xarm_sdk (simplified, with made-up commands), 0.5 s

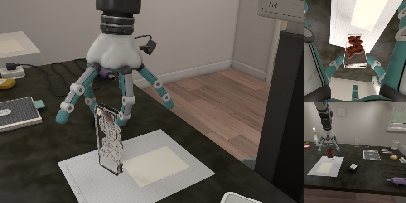R 733 25 154, 15 5 -99, 61 78 14, 158, tips 0 -118 127, 109 -36 131, 22 29 149, -67 92 131, -34 -12 148. Camera 958 495 428, -50 -74 -44, -83 56 0
arm.set_servo_cartesian([732.9, 25.4, 154.4, 172.2, 4.7, 141.3])
arm.set_gripper_position(850)
arm.move_thumb(0.0, -118.4, 126.6)
arm.move_index(109.3, -35.8, 130.8)
arm.move_middle(22.1, 29.3, 149.3)
arm.move_ring(-66.9, 92.3, 131.4)
arm.move_little(-34.2, -12.1, 148.2)

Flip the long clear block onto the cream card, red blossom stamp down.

arm.set_servo_cartesian([724.5, 39.2, 153.5, 167.6, 7.7, 123.0])
arm.move_thumb(0.0, -118.1, 127.0)
arm.move_index(111.0, -36.5, 129.0)
arm.move_middle(18.1, 25.7, 148.0)
arm.move_ring(-68.0, 93.9, 129.6)
arm.move_little(-29.6, -9.4, 146.9)
